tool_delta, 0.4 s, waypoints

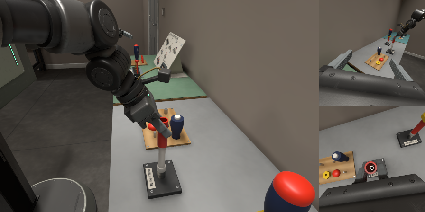R 19 286 371, 57 82 10, 18 0 -98, 25. L -191 171 962, 71 16 -68, -70 17 -69, 110. Camera 1286, 1 50 86, 100 -1 0

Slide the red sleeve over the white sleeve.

R475500536501499500475 L500500500
